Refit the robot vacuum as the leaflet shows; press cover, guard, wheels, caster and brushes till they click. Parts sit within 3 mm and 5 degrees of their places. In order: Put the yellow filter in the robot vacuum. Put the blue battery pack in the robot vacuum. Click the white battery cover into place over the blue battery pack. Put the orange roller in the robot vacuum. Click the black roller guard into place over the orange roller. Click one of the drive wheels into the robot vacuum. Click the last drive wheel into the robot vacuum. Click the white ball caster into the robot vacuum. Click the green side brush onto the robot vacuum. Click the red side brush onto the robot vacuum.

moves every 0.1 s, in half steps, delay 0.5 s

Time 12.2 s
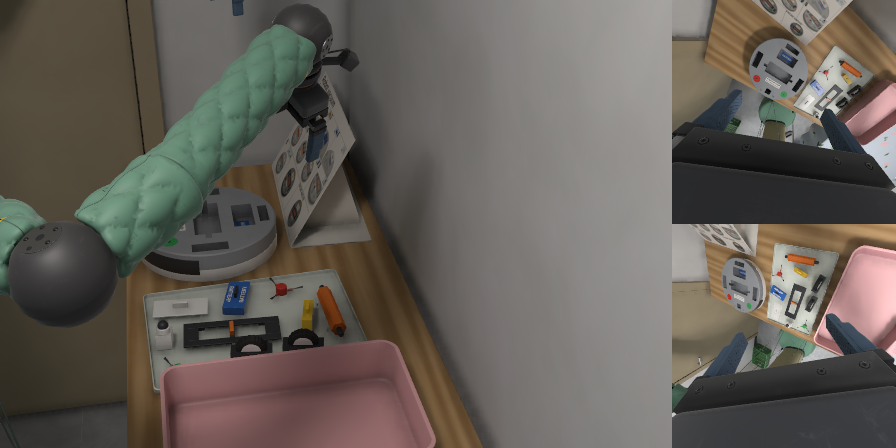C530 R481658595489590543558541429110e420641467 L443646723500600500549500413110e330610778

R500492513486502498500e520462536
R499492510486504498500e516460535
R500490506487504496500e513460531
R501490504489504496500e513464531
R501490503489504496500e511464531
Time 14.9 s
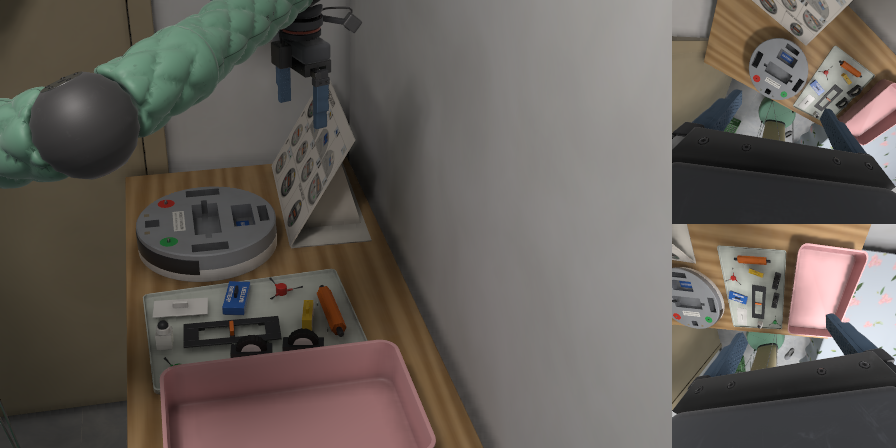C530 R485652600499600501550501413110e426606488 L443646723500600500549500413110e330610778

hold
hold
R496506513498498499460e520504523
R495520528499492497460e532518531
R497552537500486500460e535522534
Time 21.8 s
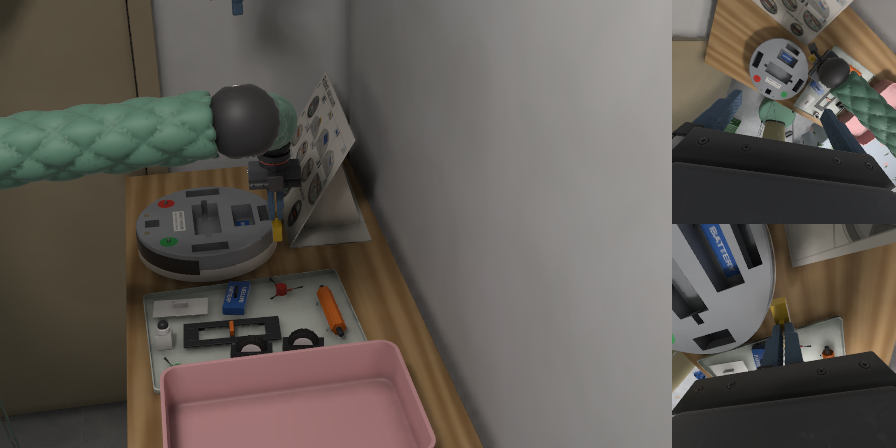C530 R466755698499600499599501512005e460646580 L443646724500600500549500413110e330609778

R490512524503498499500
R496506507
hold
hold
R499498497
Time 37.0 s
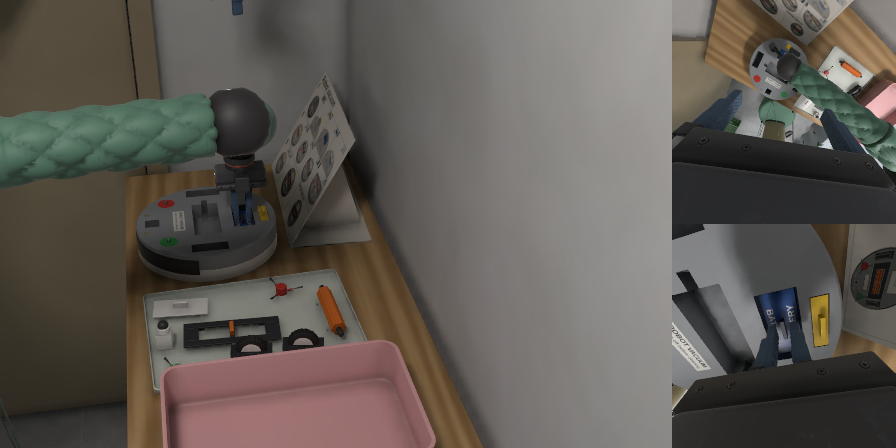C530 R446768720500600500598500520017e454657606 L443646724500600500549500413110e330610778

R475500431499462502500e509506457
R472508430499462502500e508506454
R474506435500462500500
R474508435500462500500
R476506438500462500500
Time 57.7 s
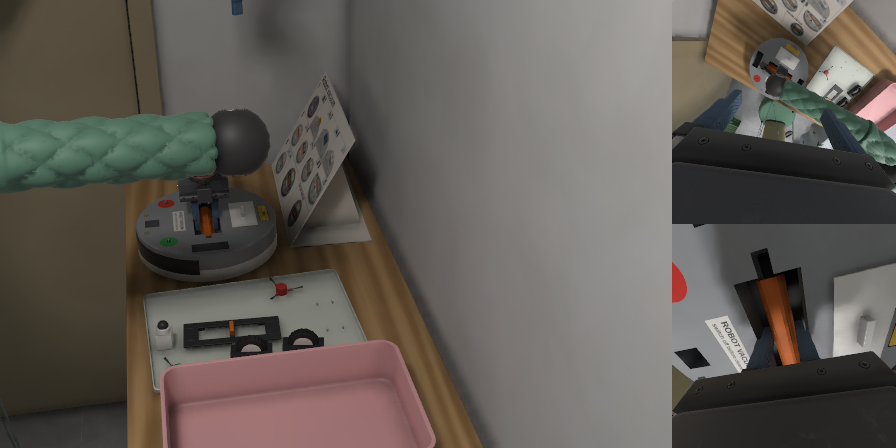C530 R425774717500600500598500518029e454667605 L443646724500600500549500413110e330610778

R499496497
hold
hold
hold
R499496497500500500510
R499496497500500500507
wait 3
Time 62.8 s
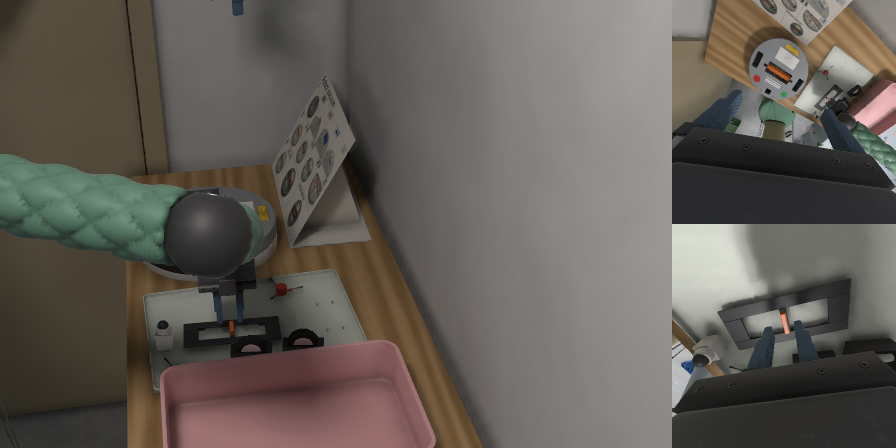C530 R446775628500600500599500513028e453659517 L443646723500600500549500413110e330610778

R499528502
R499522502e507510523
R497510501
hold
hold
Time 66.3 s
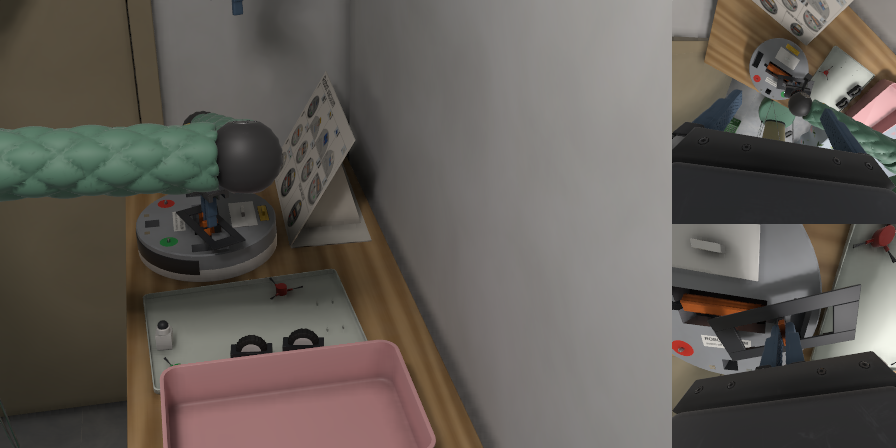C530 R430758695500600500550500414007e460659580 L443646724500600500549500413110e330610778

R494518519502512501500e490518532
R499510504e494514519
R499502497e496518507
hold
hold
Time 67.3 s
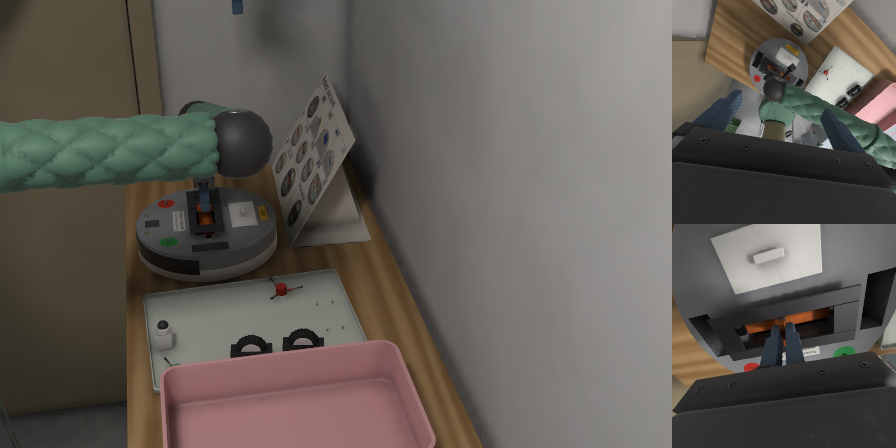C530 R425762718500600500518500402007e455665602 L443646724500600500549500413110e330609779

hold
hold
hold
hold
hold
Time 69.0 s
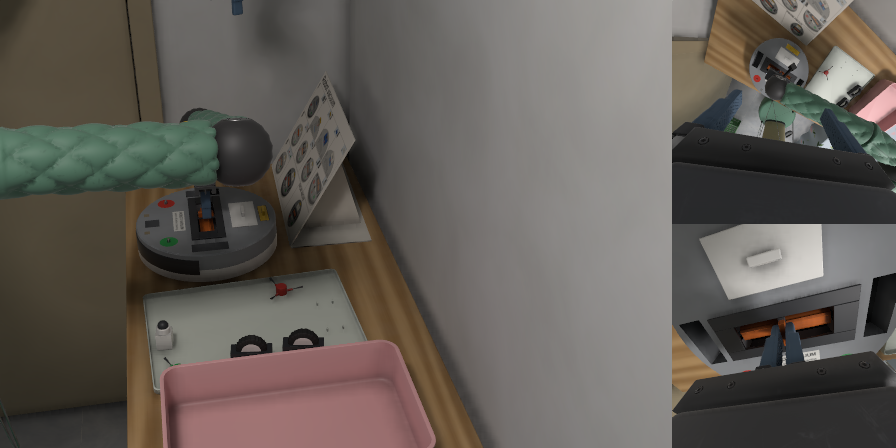C530 R425766717500600500518500402007e455669601 L443646724500600500549500413110e330610778

R501496498e499500504
R501492498
R501492498500502500500
hold
hold
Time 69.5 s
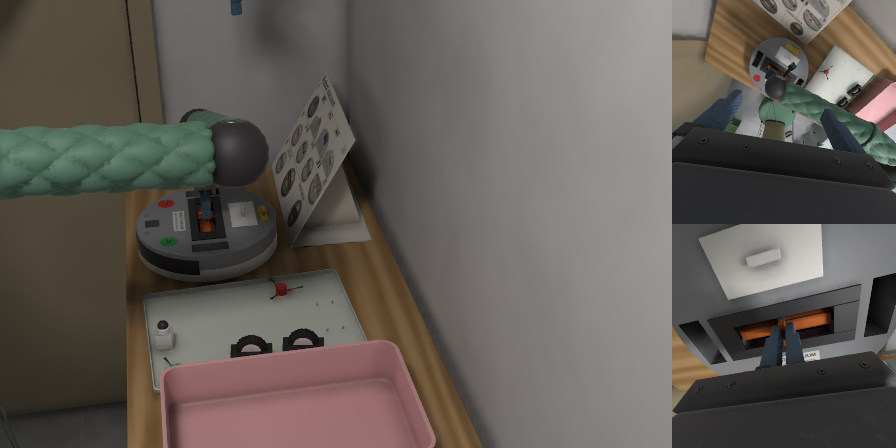C530 R425766717500600500518500402007e455670601 L443646723500600500549500413110e331611778

R497494495500500500500
hold
hold
hold
R499496496
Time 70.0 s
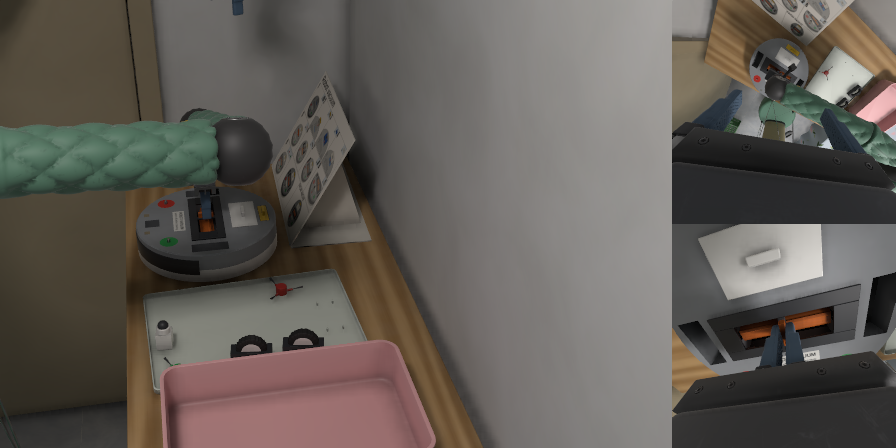C530 R425766717500600500518500402007e455669601 L443646724500600500549500413110e330610778

hold
hold
hold
R499496496500500500515
hold
hold
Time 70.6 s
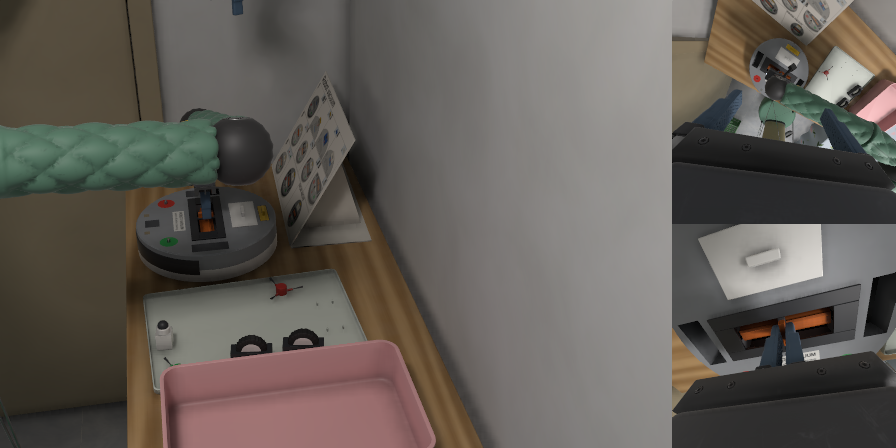C530 R425766717500600500518500402007e455669601 L443646724500600500549500413110e330610778

hold
hold
R498482499
R501458498
R509450471500502500500
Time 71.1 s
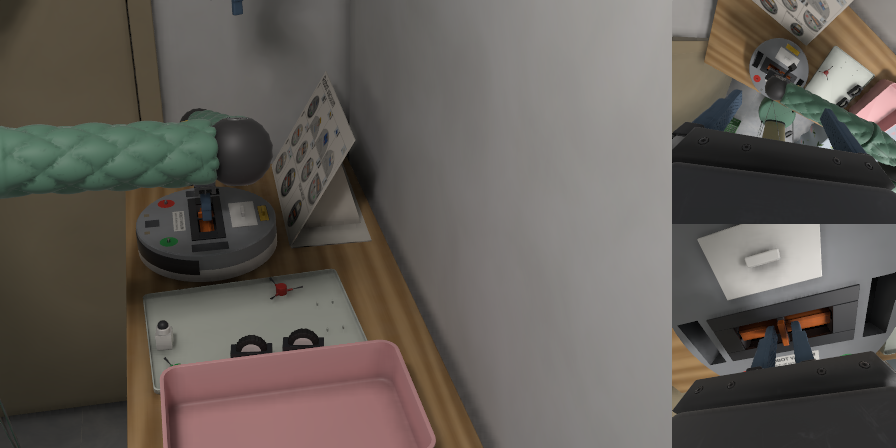C530 R425766717500600500518500402022e455669601 L443646724500600500549500413110e330610778

R518462430500504500516e517480440
R527476402e520484416
R530486392500502500500e519496401
R528496391499504502500e514500402
R529496394500504500500e510498402
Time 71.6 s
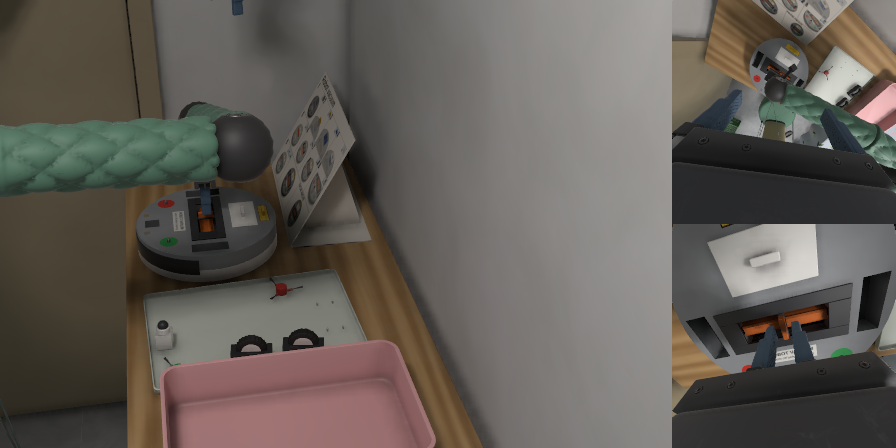C530 R426761716500600500518500402022e456667600 L443646724500600500549500413110e330610778

R530500392500504500500e506498401
R529500396500504500500
R529500396500504500500
R529500394498504499500e493502403
R528504391497504501500e489498402
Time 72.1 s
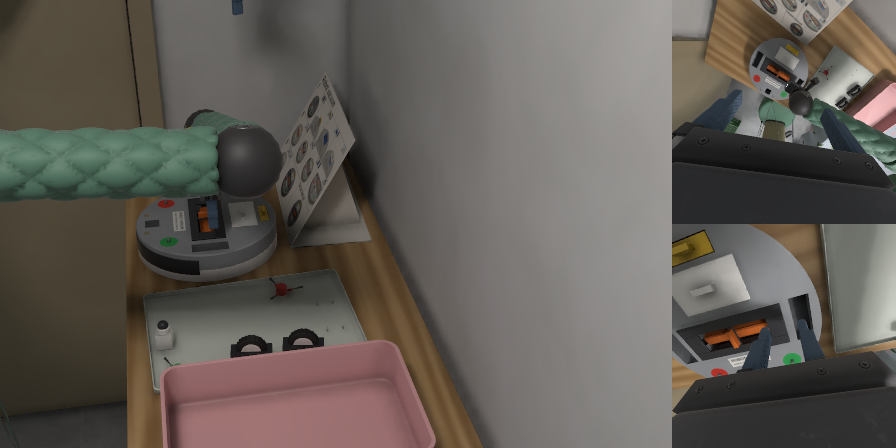C530 R433757691500600500514500401038e460661577 L443646724500600500549500413110e330610778

R527504393499504502500e484502405
R528506398500504500500e480506404
R531504396498504499500e477500407
R529504396498504499500e473500407
R526506397500504500500e468504408
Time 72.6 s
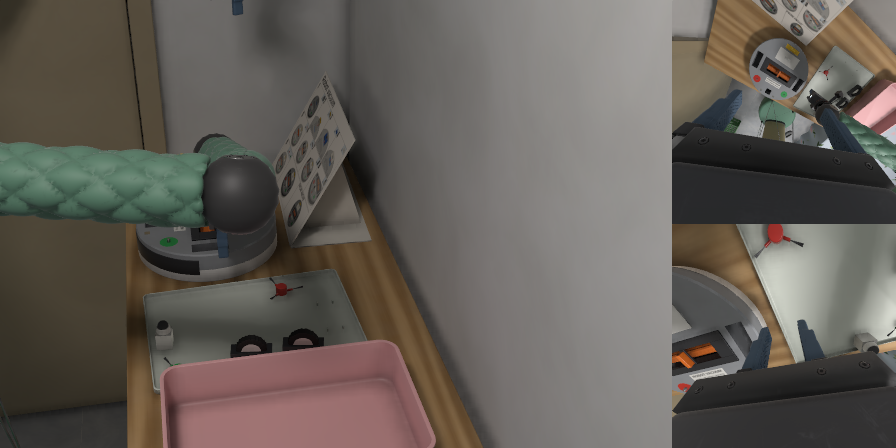C530 R441758662500600500511500401038e460660547 L443646724500600500549500413110e330611778

R527506395500504500500e464504413
R526508397498504499500e463502417
R526506405498504499500
R522510417
R514512442500502500500
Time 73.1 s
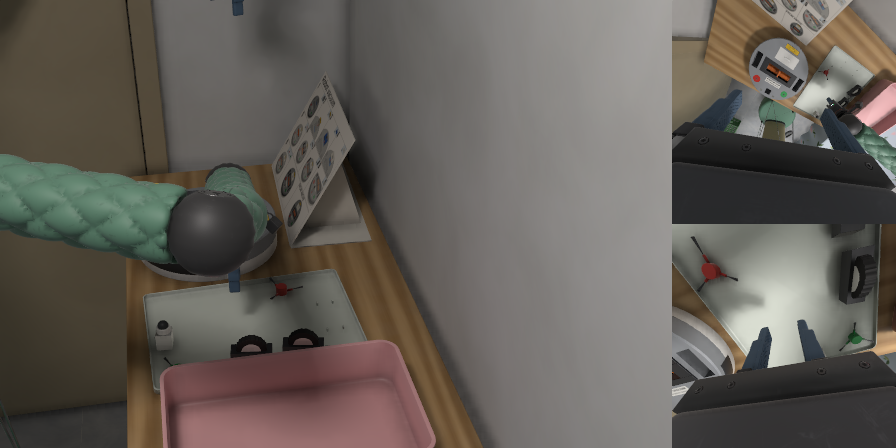C530 R450760634500600500507500400038e454659519 L443646723500600500549500413110e330610778

R510514463
R504510482
hold
hold
hold
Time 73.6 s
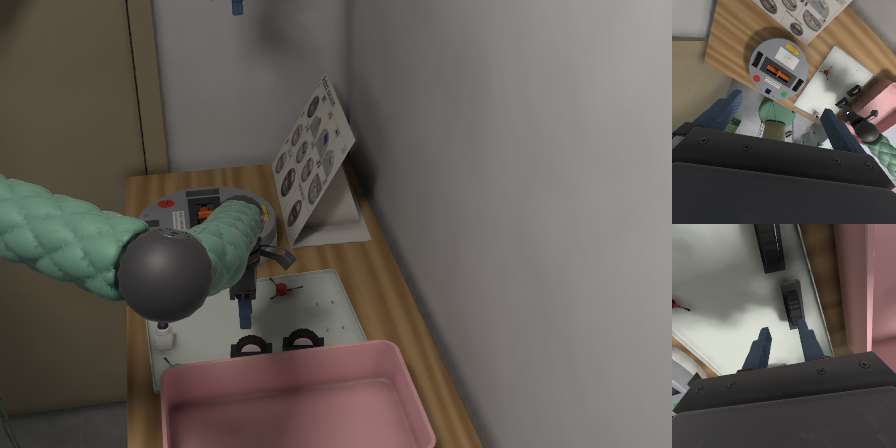C530 R456762611500600500504500400038e442659494 L443646723500600500549500413110e330610779

hold
hold
hold
R495498503
hold
hold
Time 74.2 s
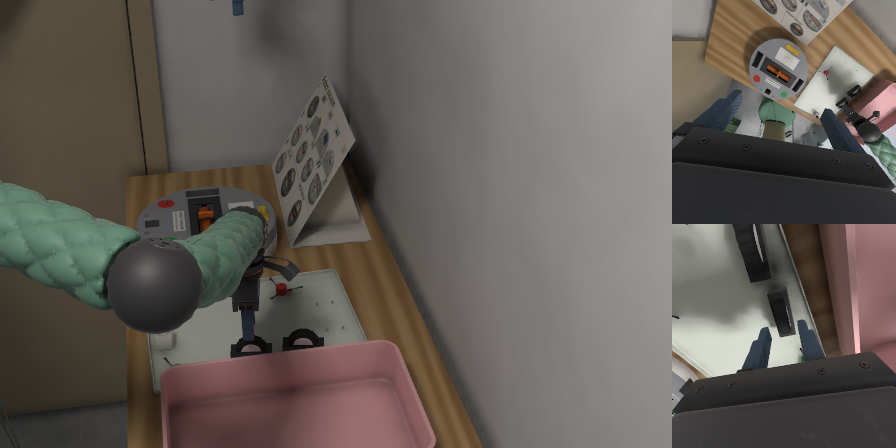C530 R458765605500600500503500400038e440660490 L443646724500600500549500413110e330611779

R497496501
hold
hold
hold
hold
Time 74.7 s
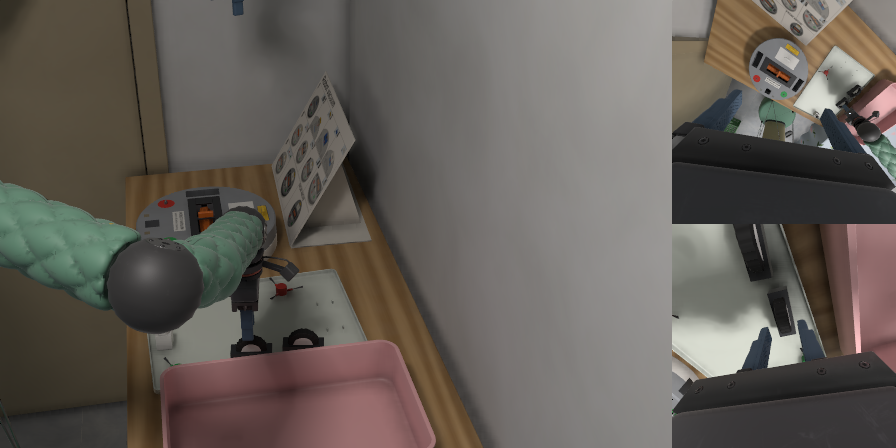C530 R458765605500600500503500400038e440660490 L443646723500600500549500413110e330611779

R500510500
R502522501
R502530501e514512523
R502532501e515510526
R499526502
R499516502
R498506499
hold
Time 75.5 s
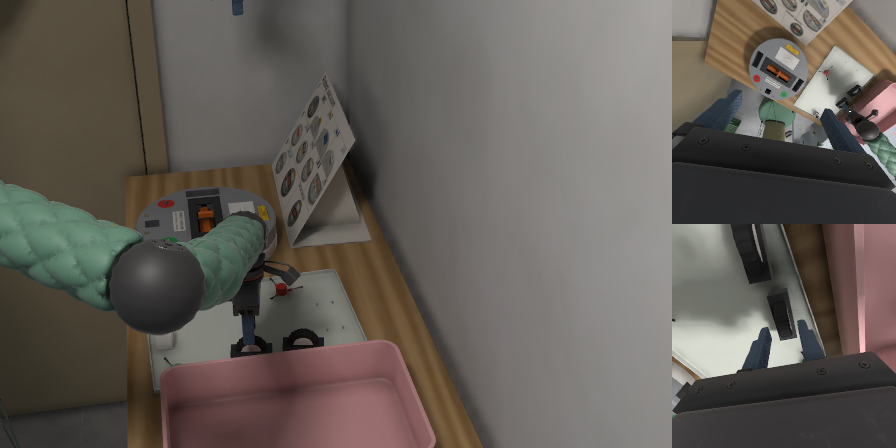C530 R458768605500600500503500400038e440661491 L443646723500600500549500413110e330611779

hold
R497496501500502500462
hold
hold
hold
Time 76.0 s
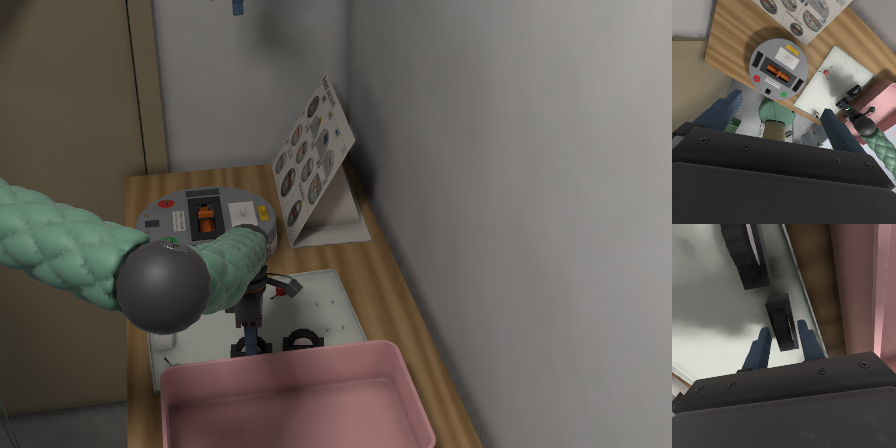C530 R459774605500600500503500400038e442663493 L443646723500600500549500413110e330611778

hold
hold
R497494501
R494482513
R487468529500498500500
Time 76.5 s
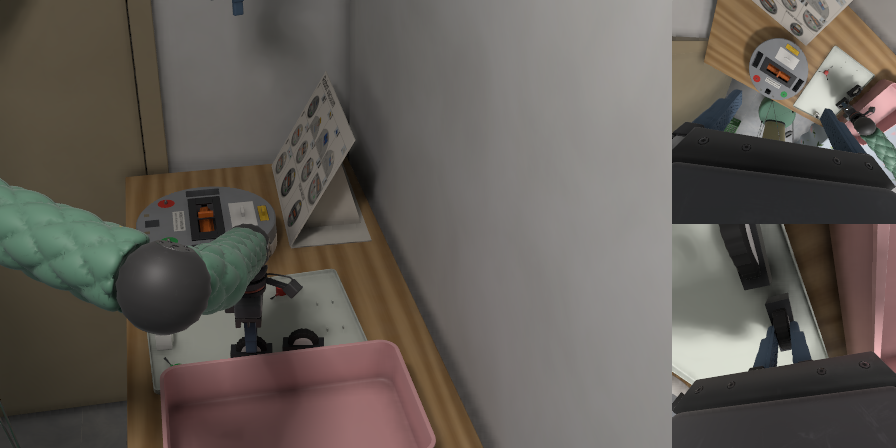C530 R459774606500600500503500400018e442663493 L443646723500600500549500413110e330611778

R476462562498496499500
R468462588498496499500e545492583
R463464604500494500500e548492595
R462464606e544496600
R462468601500494500500e540498605
R461466603501494498500e537498608
R459466603503494499500e532498611
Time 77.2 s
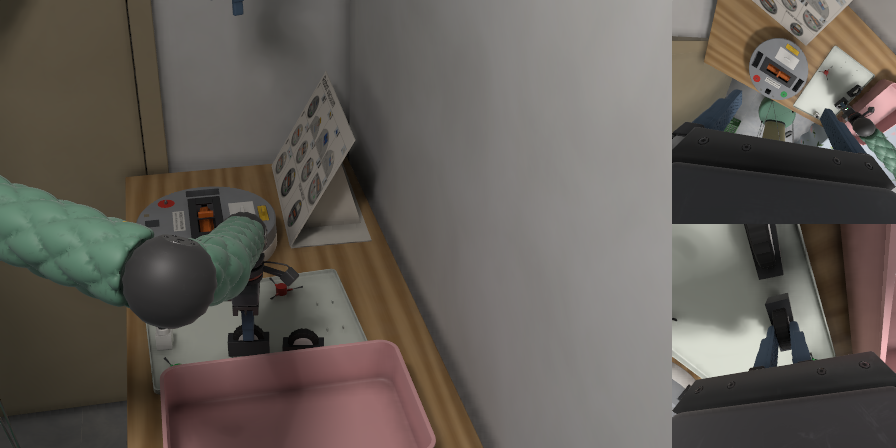C530 R456770612500600500504500400017e444662498 L443646723500600500549500413110e330611779

R461468603502494501500e528498611
R463468604500494500500e524500610
R463472604500494500500e519504613
R461478605500494500500e515502618
R462480601500494500500e508502616
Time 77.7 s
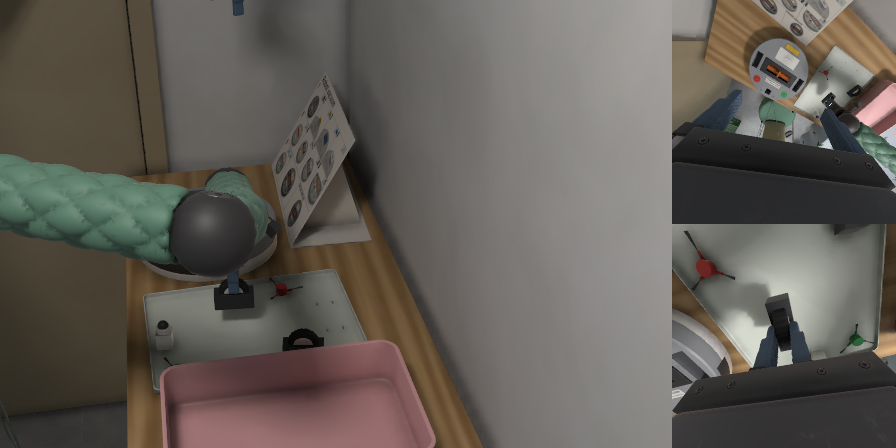C530 R447761640500600499509499400017e455660522 L443646724500600500549500413110e330610778

R464488594e505512604
R472494577503496499500e500514586
R477510554e499522565
R488506530e498516539
R494508511e499512525
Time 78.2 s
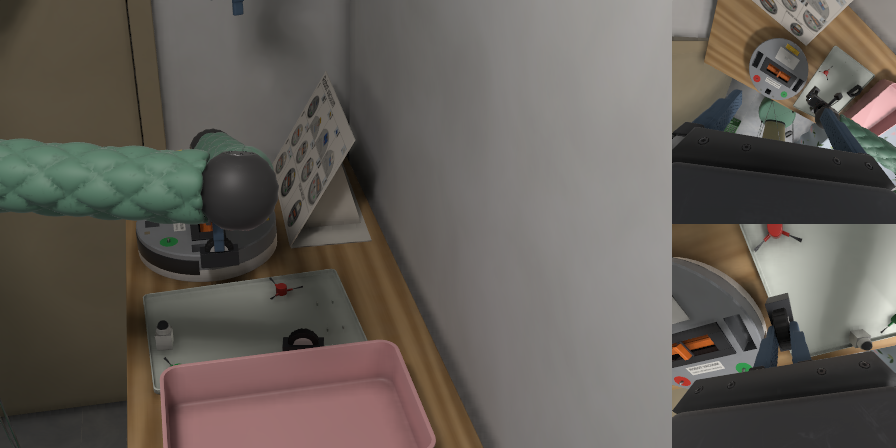C530 R438755667500600500514500401017e461658550 L443646724500600500549500413110e330610778

Re498510512
hold
hold
hold
hold
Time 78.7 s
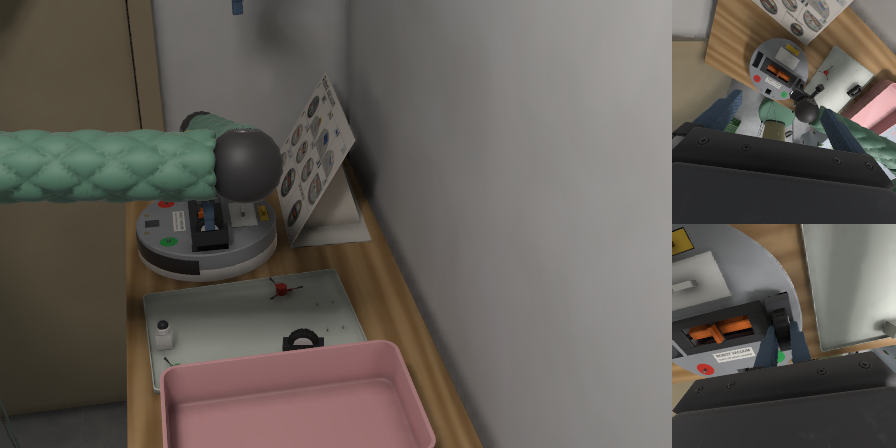C530 R431755685500600500517500402017e461660569 L443646724500600500549500413110e330610778

R501494498
hold
R501494498
hold
R499496497
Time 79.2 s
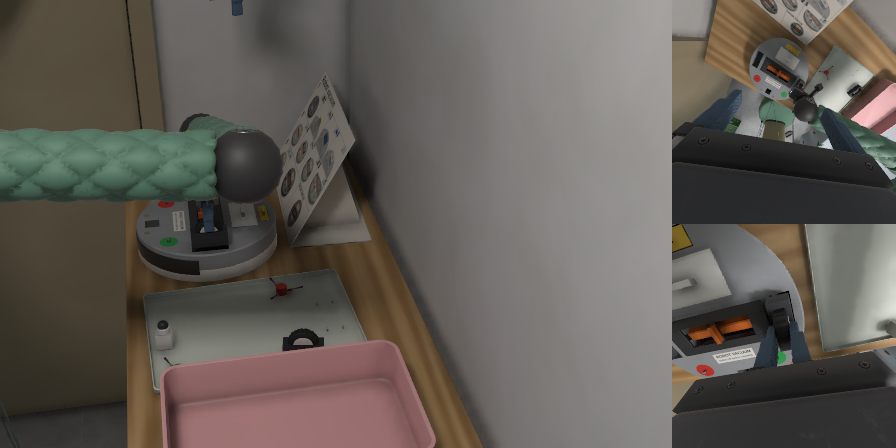C530 R431756686500600500517500402017e461660570 L443646724500600500549500413110e330610779

hold
hold
hold
hold
hold
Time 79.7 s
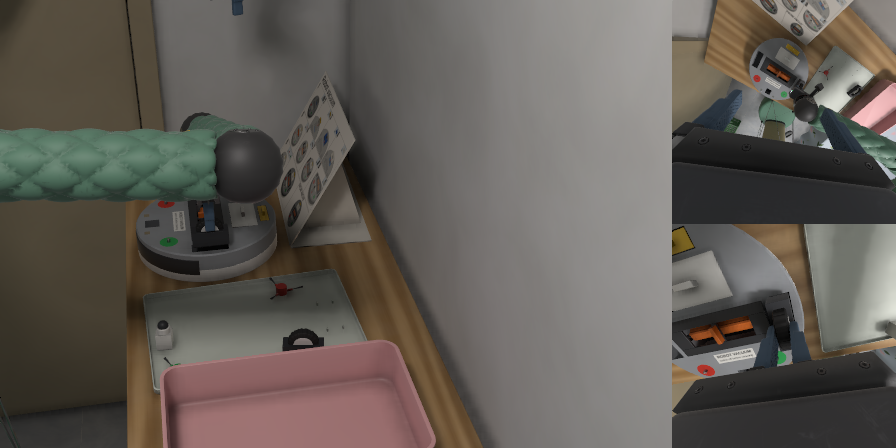C530 R431755686500600500517500402017e461660570 L443646724500600500549500413110e330610779

hold
hold
R496498499
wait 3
R497500497
R495504496
R497510497
R498514499
R498520499
R496524499
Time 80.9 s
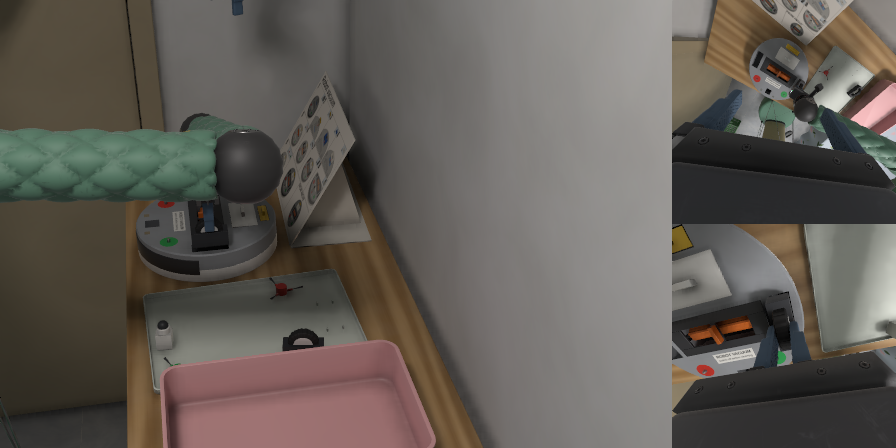C530 R431756686500600500517500402017e461660570 L443646724500600500549500413110e330610779

R499528497
R499528497
R499528497e497520516
R496526499
R496528499
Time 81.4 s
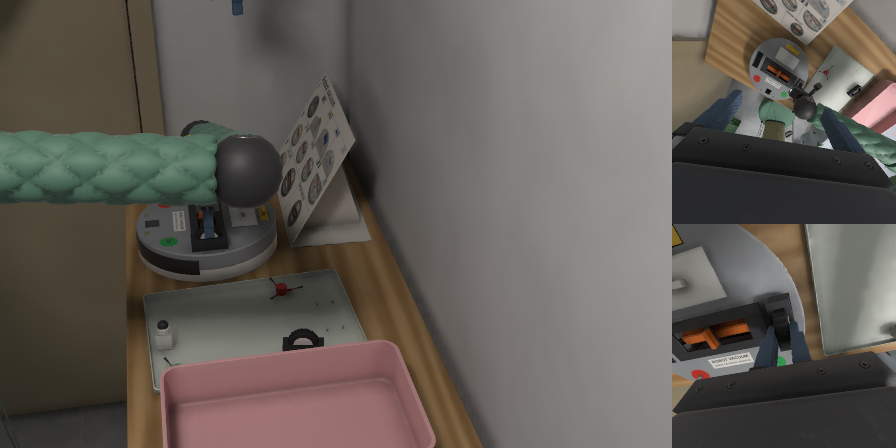C530 R431760686500600500517500402017e461662570 L443646724500600500549500413110e330610779

R497538497
R499540497
R497536497
R497516497
R497498497
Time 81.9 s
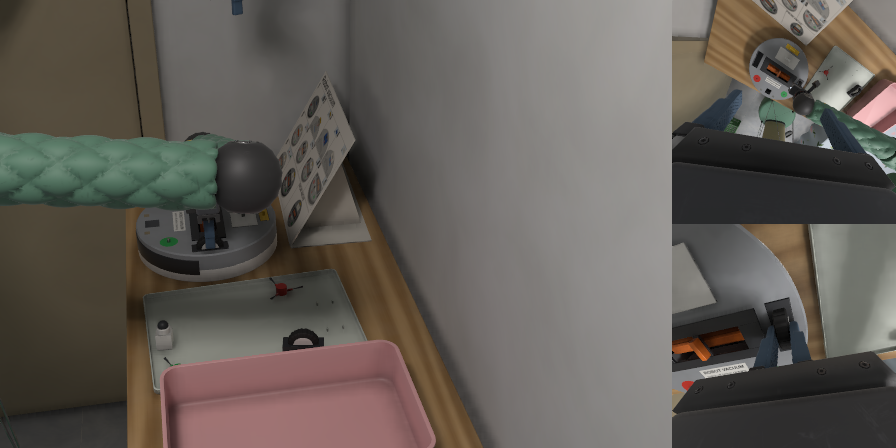C530 R431766686501600500517500401017e461665572 L443646723500600500549500413110e330609779

R496494499
hold
R496492499
hold
R497494497
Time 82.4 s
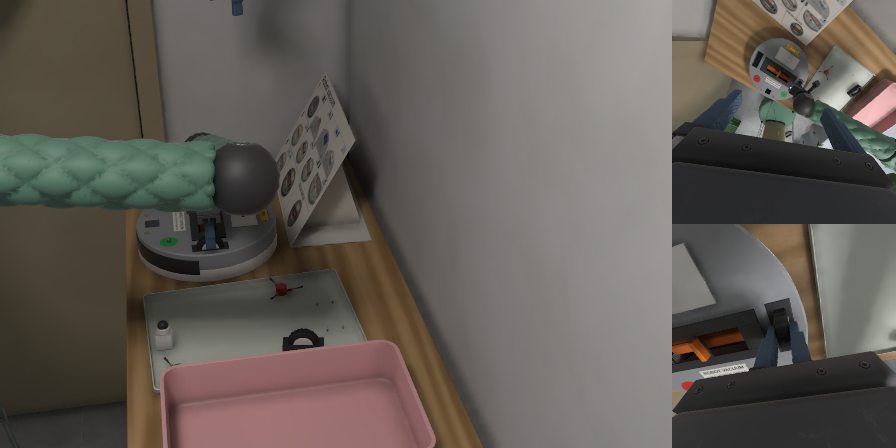C530 R431767686500600500517500402017e460666572 L443647724500600500549500413110e331610778

hold
hold
hold
R496496499500500500515
hold
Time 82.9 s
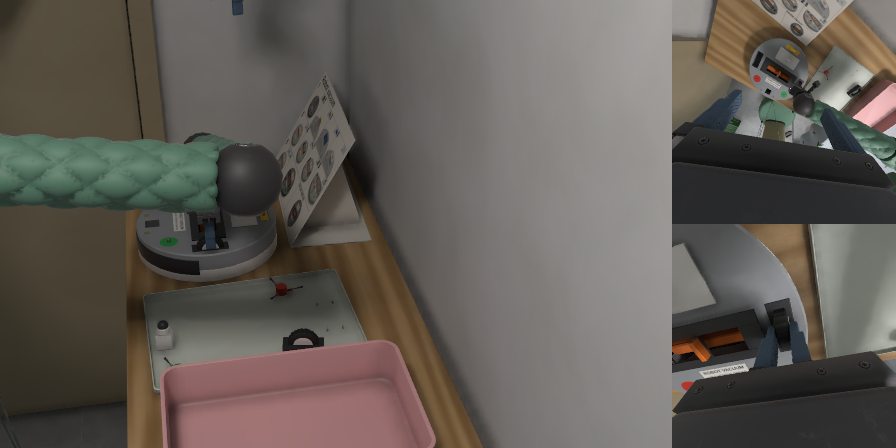C530 R431767686500600500517500402017e461666571 L443646724500600500549500413110e330610779

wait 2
R499496497
R499480497
R499460497
R501432496
R505410491500502500506e503460484
R514406475500504500500e503454470 Le516508495
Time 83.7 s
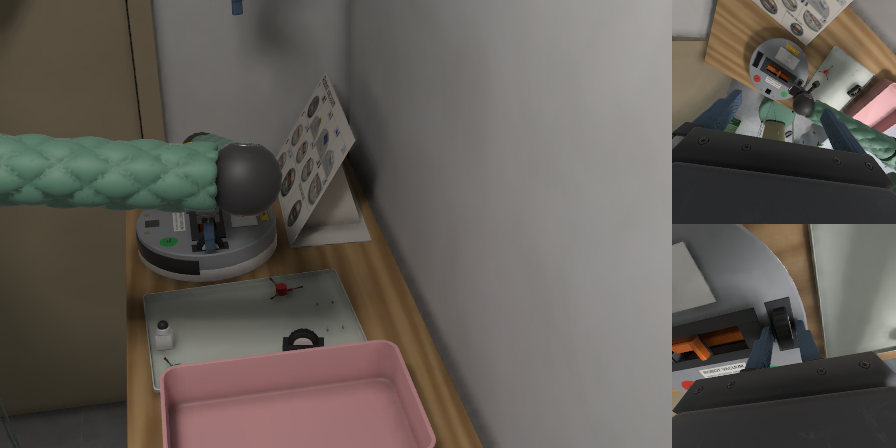C530 R431766686500600500517500402032e461666572 L443646724500600500549500413110e330610779

R526416456500504500500e502458448 Le514510494
R542440434500504500500e499472430
R552462420500506500500e495486417
R557486413499506502500e494500414
R557506411499506502500e489512415
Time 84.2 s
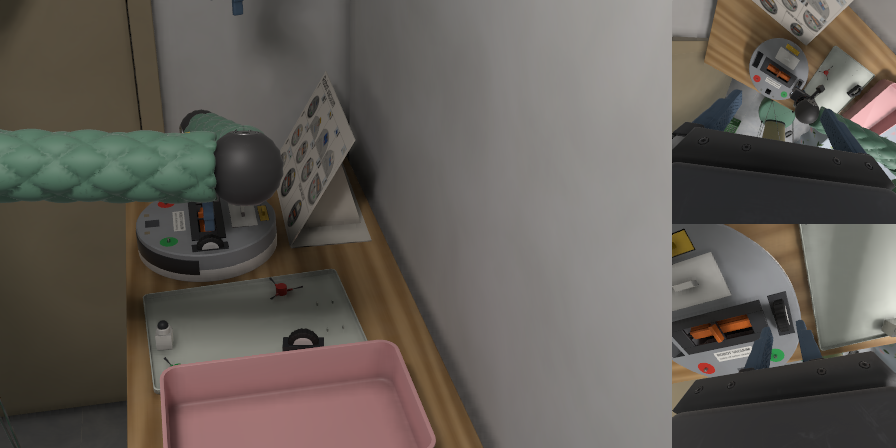C530 R432751685500600500516500401038e461660568 L443646724500600500549500413110e330609779

R556514417500506500500e489508423
R554528416498506499500
R554524423501506498500
R551536419500506500500
R552534420500506500500e483516440
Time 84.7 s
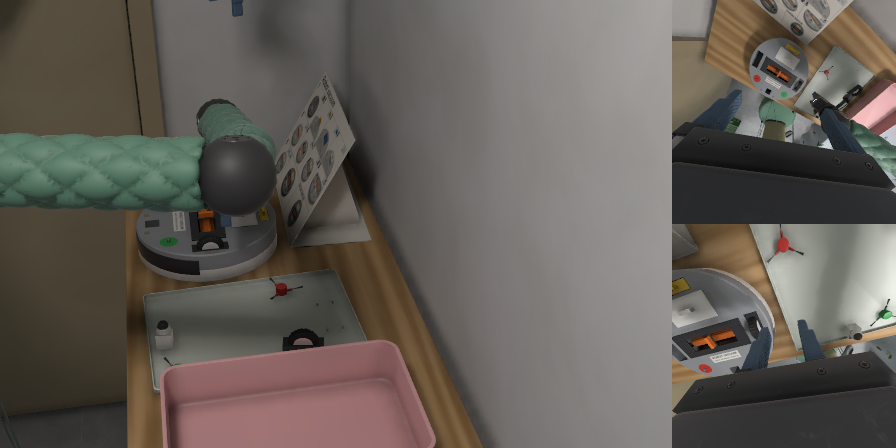C530 R444740666499600500512500401038e460652547 L443646724500600500549500413110e330610779

R552534420498506499500e483510447
R553534418498506499500e482516450
R550534421500506500500e480520450
R552534420501506498500e480518452
R549532423499506497500e483512461
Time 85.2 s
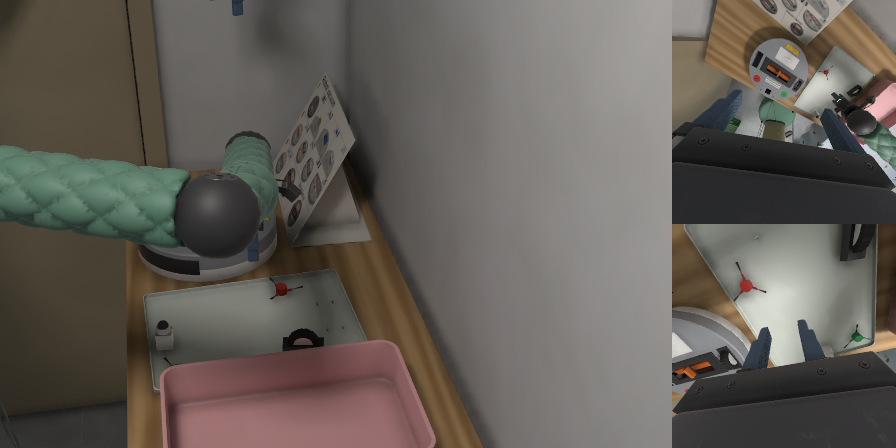C530 R458747646500600501507501400038e456655524 L443646723500600500549500413110e330609779

R544528432
R539522443500504500500
R525518460
R515518473
R506510489
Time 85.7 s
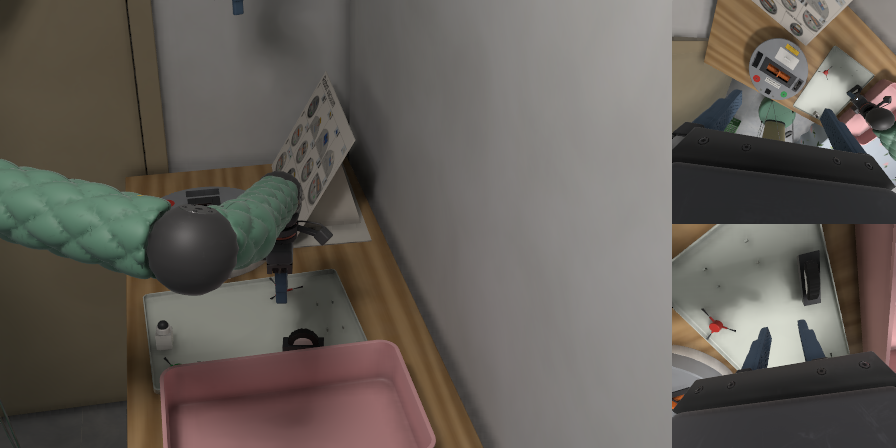C530 R474758622500600501501501400038e449658507 L443646723500600500549500413110e330609779

hold
hold
hold
hold
R496496501
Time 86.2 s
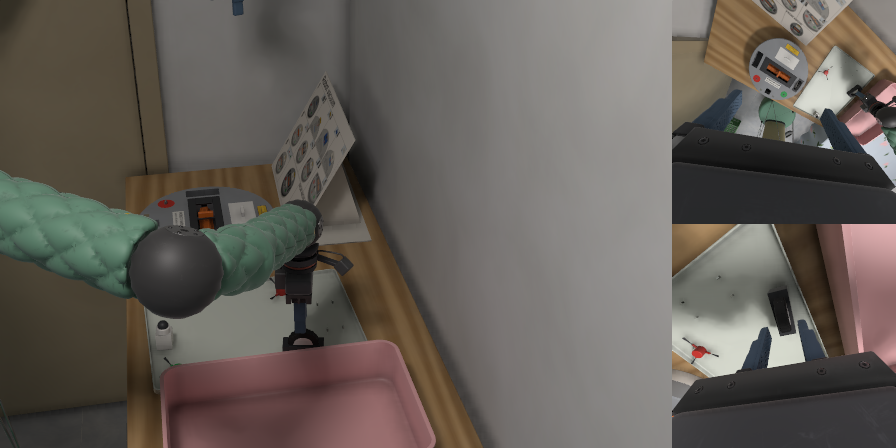C530 R482765610500600501498501400038e445661498 L443646723500600500549500413110e330610779

R495494503
hold
R497496501
hold
hold
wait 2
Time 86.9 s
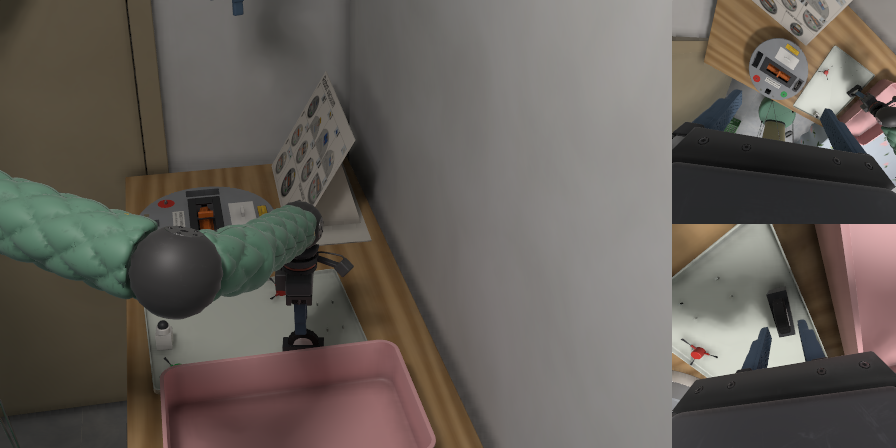C530 R482765610500600500498500400038e445661498 L443646723500600500549500413110e330610779

hold
R499508502
R501522503
R503532503e515512532
R501534503
R499526502
R496518499
R498504499
hold
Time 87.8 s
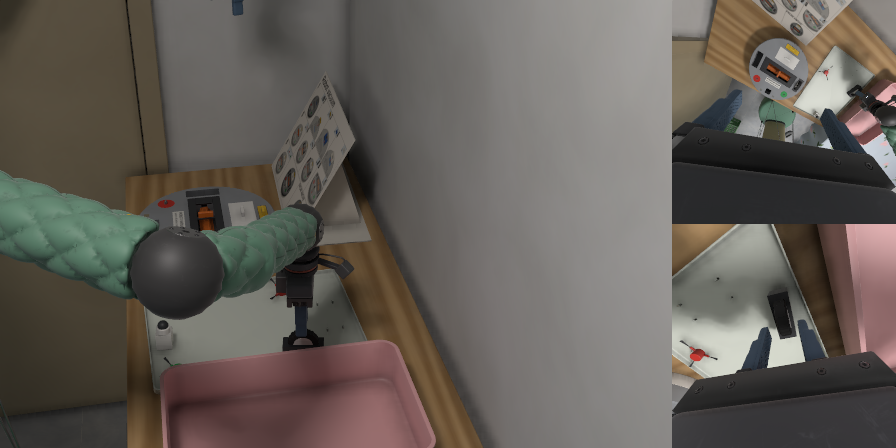C530 R483767610500600500498500400038e445662499 L443646723500600500549500413110e330610779

R497496501
R497496501500502500462
hold
hold
hold
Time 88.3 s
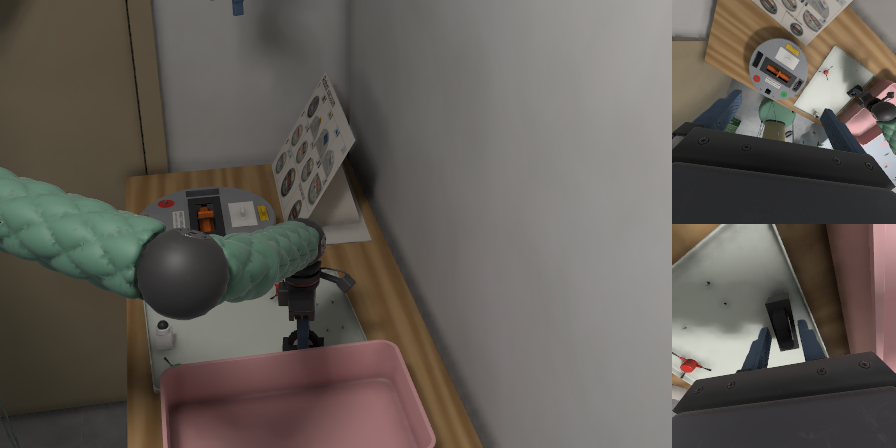C530 R483774610500600500498500400038e446664502 L443646723500600500549500413110e330609779

R496494501
R494476506
R490456520498498499500
R476446549
R462448574500496500500e528488557
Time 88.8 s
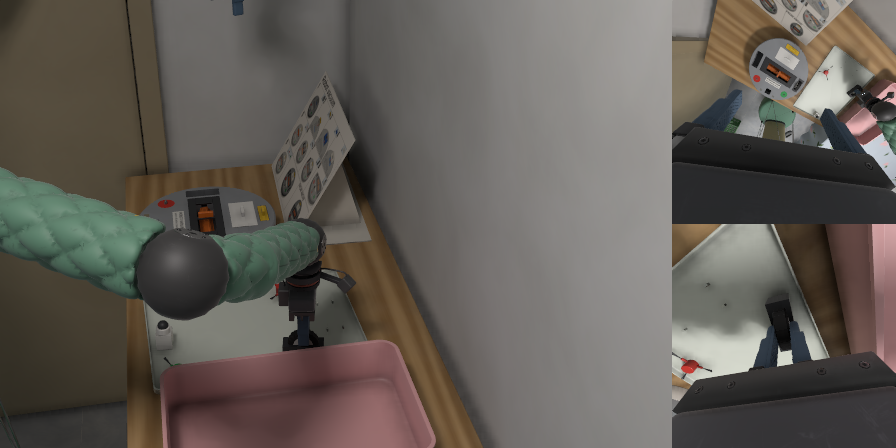C530 R483774610500600500497500400017e446664502 L443646723500600500549500413110e330609779

R454454592e533490573
R454462599500496500500e536496587
R452470600500496500500e534496591
R450474598500496500500e531500594
R450472600500496500500e529500595
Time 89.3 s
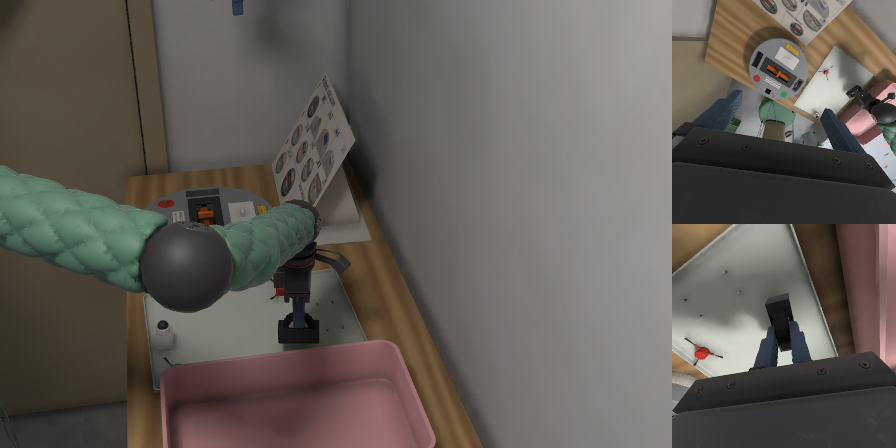C530 R480766617500600500499500400017e447662504 L443646723500600500549500413110e330609779

R452474598500496500500e526502598
R452476600500496500500e523504601
R454476601500496500500e519504607
R451478602502496501500e515504605
R452480600503496499500
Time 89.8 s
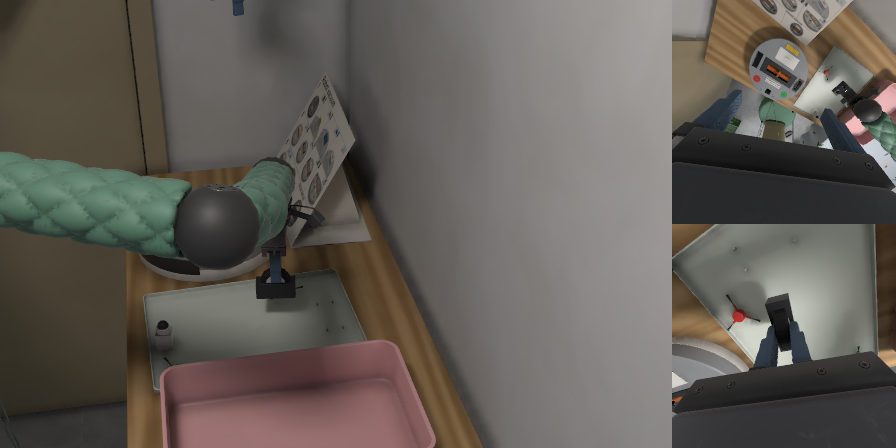C530 R468758643500600500502500400017e455659523 L443646724500600500549500413110e330610778

R452478598501494498500
R450480600e502510612
R449480601500496500500e498508613
R452482598500496500500e493506609 Le516512495
R452484598502494501500e489508608
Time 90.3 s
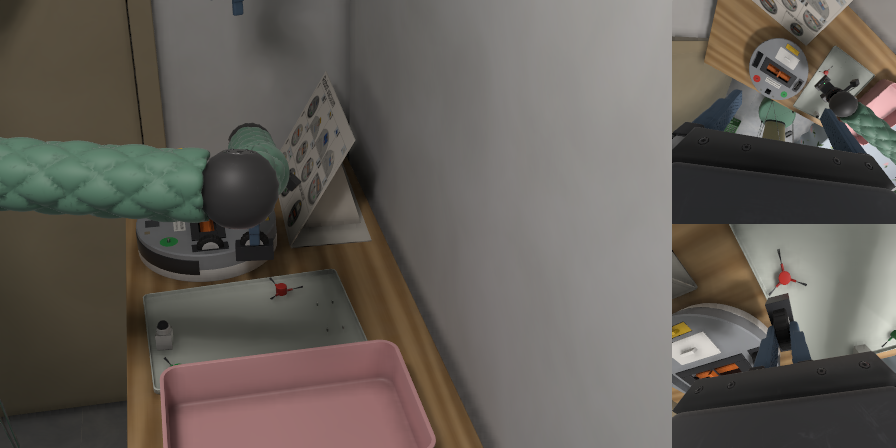C530 R457753668499600500506500400017e460658548 L443646724500600500549500413110e330609779

R452486598e484512610 Le514516494
R452484600500496500500e480514611
R452492598501496498500e476520610
R454490601503496499500e470514610
R452498598500496500500e466522609
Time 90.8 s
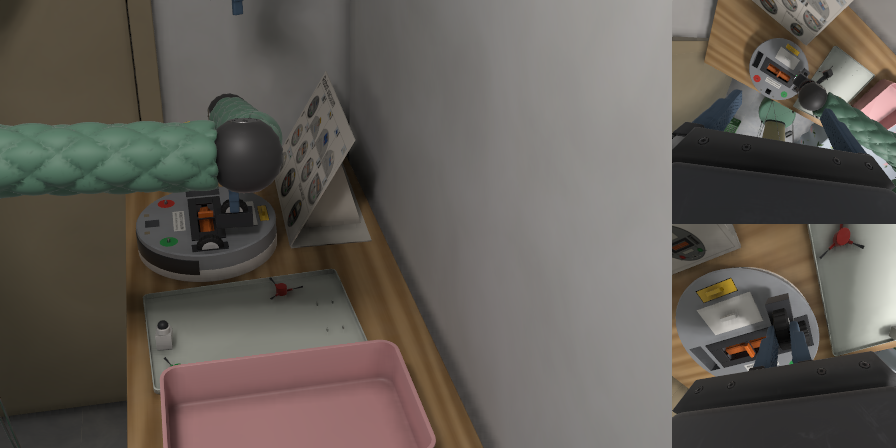C530 R443749697500600500510500401017e461657575 L443647724500600500549500413110e330609779

R452500598502496501500e459522609
R453514590502496501500e457534602
R462514582503496499500e457532589
R468530563e461538576
R482528538
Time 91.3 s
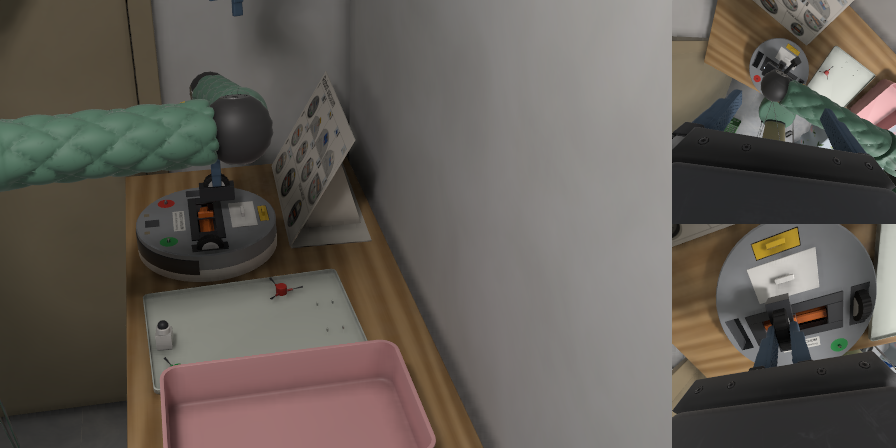C530 R431747725500600500514500401017e455659602 L443646724500600500549500413110e330610779

R491524516
R497510501
R499502496
hold
hold
